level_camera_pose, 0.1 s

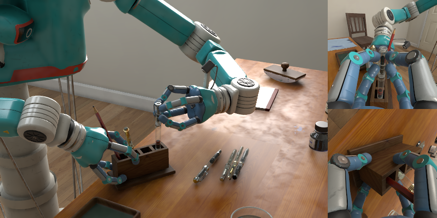R -98 515 797, 65 68 34, 75 -52 -41, 48, tips 0 -31 123, 30 0 122, 0 31 123, -30 0 122. L -15 413 841, -88 -7 -47, -26 -74 62, 17, tips 0 15 122, 13 0 122, 0 -15 122, -15 0 123. Camera 555, -1 44 90, 100 2 0
R475629449565568534575448459048t500500500i500500500m500500500r500500500 L496603460412493453474426562017t500500500i500500500m500500500r500500500

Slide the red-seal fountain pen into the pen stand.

R475629449565568534575448459033t500510497i483505494m500481494r518505493 L496605460412493453473426562002t499492496i486500493m496513494r521500487
